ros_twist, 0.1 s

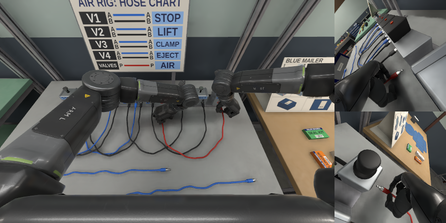R 432 -279 894, -4 17 -98, -3 -98 -17, 0, tips 18 37 107, 20 53 108, 7 45 63, -10 43 55, -22 43 50. L 422 17 857, 0 0 -100, 0 -100 0, 9, tips 18 -30 106, 18 -64 108, 6 -43 75, -10 -40 66, -21 -39 59. Base. Head 0 54. Camera 71 -2 1425, 58 0 -82, 0 -100 0

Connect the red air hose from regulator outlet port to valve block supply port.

right_twist: {linear: {x: 0.000, y: 0.000, z: 0.000}, angular: {x: 0.00, y: 0.00, z: 0.00}}
right_gripper: {position: 0.000}
right_thumb: {thumb_x: 0.000, thumb_y: 0.000, thumb_z: 0.000}
right_index: {index_x: 0.000, index_y: 0.000, index_z: 0.000}
right_middle: {middle_x: 0.000, middle_y: 0.000, middle_z: 0.000}
right_ring: {ring_x: 0.000, ring_y: 0.000, ring_z: 0.000}
right_little: {little_x: 0.000, little_y: 0.000, little_z: 0.000}
left_twist: {linear: {x: 0.006, y: -0.001, z: -0.011}, angular: {x: 0.00, y: 0.00, z: 0.00}}
left_gripper: {position: 0.010}
left_thumb: {thumb_x: 0.000, thumb_y: 0.000, thumb_z: 0.000}
left_index: {index_x: 0.000, index_y: 0.000, index_z: 0.000}
left_middle: {middle_x: 0.000, middle_y: 0.000, middle_z: 0.000}
left_ring: {ring_x: 0.000, ring_y: 0.000, ring_z: 0.000}
left_little: {little_x: 0.000, little_y: 0.000, little_z: 0.000}
cmd_vel: {linear: {x: 0.000, y: 0.000}, angular: {z: 0.00}}
head: {pan: 0.00, tilt: 0.00}
